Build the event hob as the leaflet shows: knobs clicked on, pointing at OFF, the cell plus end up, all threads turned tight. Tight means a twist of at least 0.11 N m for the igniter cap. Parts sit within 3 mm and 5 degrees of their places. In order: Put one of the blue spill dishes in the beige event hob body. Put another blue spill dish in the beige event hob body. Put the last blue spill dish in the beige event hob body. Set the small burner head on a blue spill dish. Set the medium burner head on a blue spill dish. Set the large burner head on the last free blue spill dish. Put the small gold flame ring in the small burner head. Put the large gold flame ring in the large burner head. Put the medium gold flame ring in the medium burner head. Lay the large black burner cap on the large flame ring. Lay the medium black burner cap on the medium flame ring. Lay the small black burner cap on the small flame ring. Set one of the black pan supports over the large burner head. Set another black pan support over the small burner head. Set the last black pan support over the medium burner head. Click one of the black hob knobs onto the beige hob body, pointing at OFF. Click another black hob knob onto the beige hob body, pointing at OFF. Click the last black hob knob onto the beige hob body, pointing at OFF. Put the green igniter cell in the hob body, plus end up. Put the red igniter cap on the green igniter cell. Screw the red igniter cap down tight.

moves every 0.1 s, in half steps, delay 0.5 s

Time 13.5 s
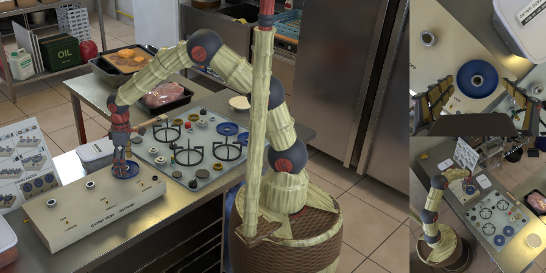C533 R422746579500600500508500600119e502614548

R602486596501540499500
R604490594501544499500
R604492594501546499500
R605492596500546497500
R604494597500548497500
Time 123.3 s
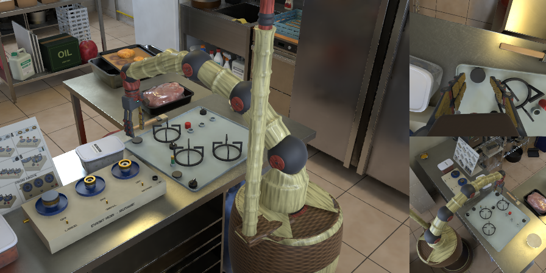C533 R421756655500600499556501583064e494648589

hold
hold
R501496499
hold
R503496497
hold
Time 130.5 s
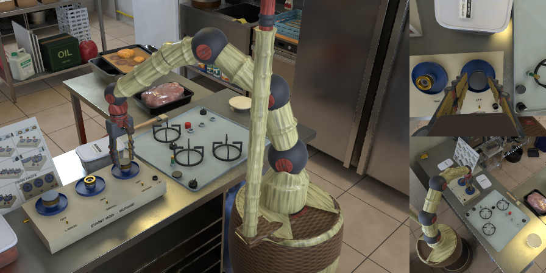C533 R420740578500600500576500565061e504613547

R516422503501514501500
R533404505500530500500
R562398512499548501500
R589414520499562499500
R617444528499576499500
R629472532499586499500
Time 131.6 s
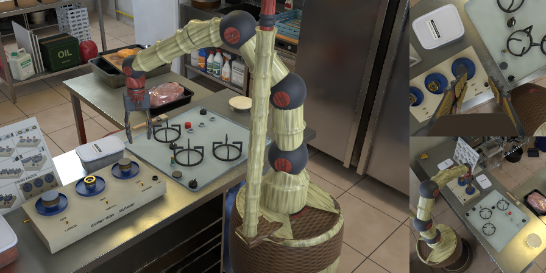C533 R444715584499600500599501511057e529598542

R539630508500572497500
R524618503500554500500
R514598502501538501500
R508568499501520501500
R504544498
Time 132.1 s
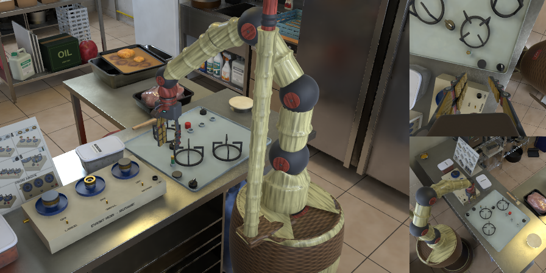C533 R467734590500600500580500439057e535599544

R501518499
hold
R503498500
hold
hold
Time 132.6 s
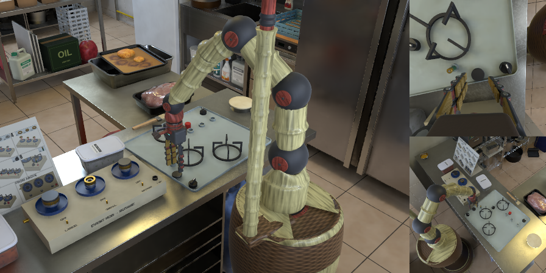C533 R470757590500600499558499419057e525607552

hold
hold
hold
R503498500
hold
hold
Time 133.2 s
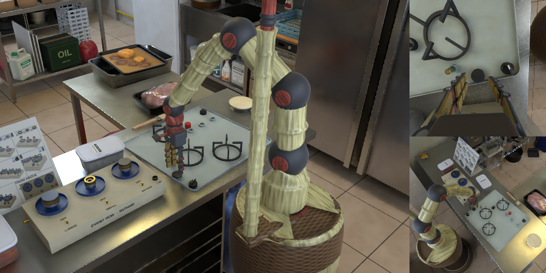C533 R470758590500600500558500419057e525608552

hold
R504504501
R506514502
R506524502
R504526501500500500477
R504522498
R503514500
R503504500501500501500
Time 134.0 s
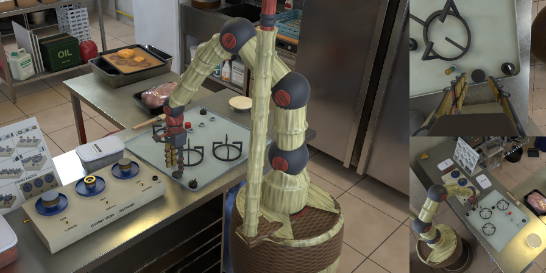C533 R470760591500600500558500419057e524608553

hold
hold
hold
hold
R501478499
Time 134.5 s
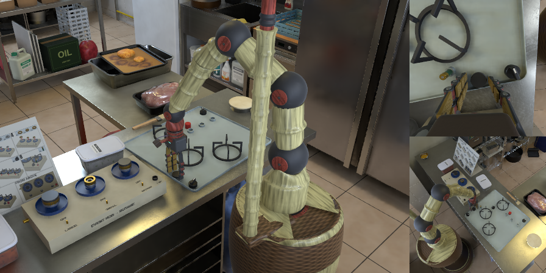C533 R470765591500600500558500419049e521611555

R501456499500498500500
R494422495500488500500
R485400490500474500500
R462386482500460500500
R440388471499448499500
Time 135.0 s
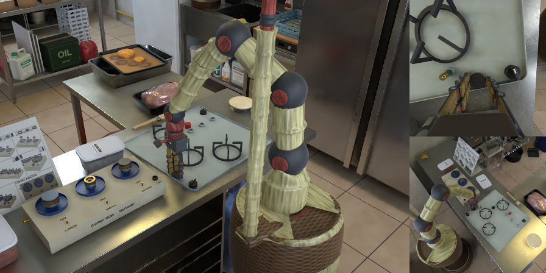C533 R470764591500600500558500419041e522611555

R414404461499436499500
R395424453499428499500
R385450446500424500500
R380468442500420500500
R379482441499420501500
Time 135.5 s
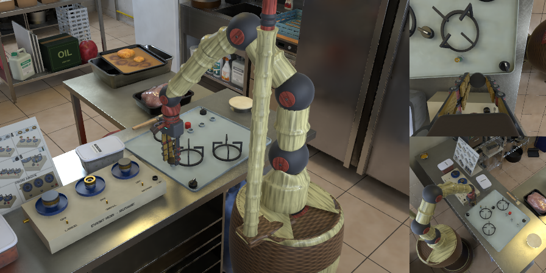C533 R463741587500600501577501436041e530602546

R379490441499420501500
R379496441499424501500
R376500441499426501500
R376506441499434501500
R382512443500442503500
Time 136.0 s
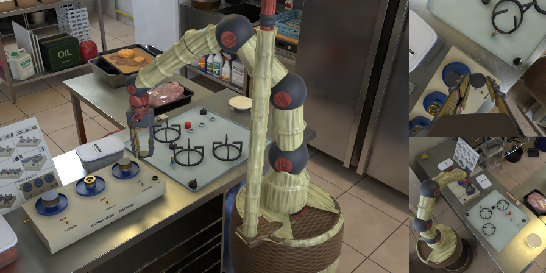C533 R434729574501600501600499497041e518604542

R401518449499456504500
R423522461499470504500
R453524477500484503500
R478524489
R496514496
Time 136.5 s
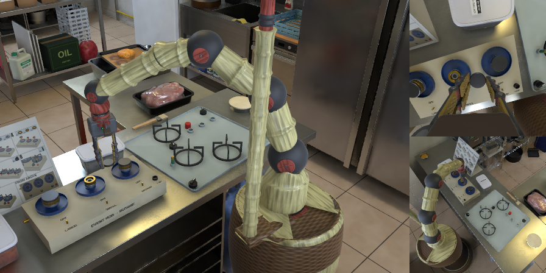C533 R403731559502600501584498554041e496616539

R501504499499500501500
hold
hold
hold
hold
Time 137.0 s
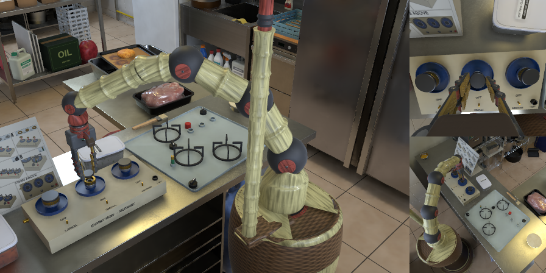C533 R392737553501600501576499565041e487624537

hold
R504494498
hold
hold
hold
hold
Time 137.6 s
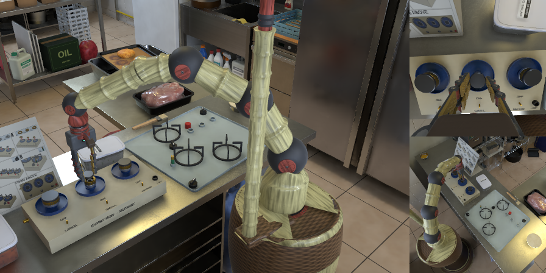C533 R391737554500600500576500565041e487624537

R507496495
R511496494
R511498494
R507502495
R504506498
R503508500
R503508500
R503506500
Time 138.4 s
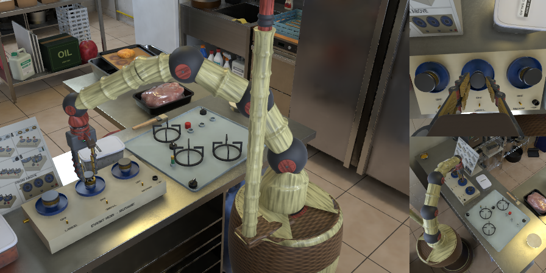C533 R392737553500600500576500565041e488623537

R504504498
hold
hold
R503498500500500500513
hold
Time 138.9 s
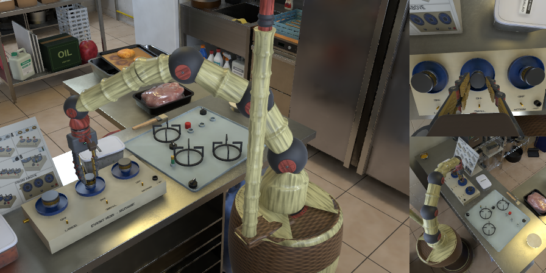C533 R393740552500600500576500565041e487624537

R503496500
hold
hold
hold
hold
hold
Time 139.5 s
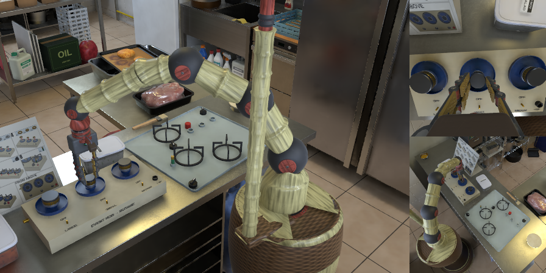C533 R393740552500600500576500565042e487625537

hold
R503494500
R504482501
R509468502500500500466
R528460514500502500500
R551462529500506500500
R581468550500512500500
